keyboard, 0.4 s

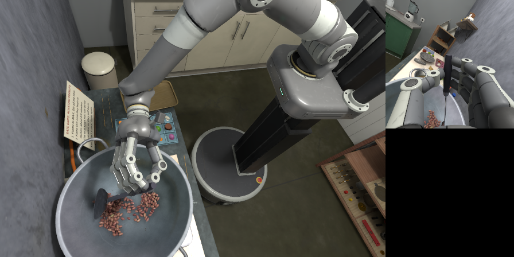R -31 518 131, 16 5 -99, -83 -54 -16, 9, tips 0 -22 175, 30 11 178, 0 11 178, -30 10 177. Base. Camera 950, 16 86 49, 98 -18 0

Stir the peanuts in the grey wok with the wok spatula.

> d31 f8 l7 x9
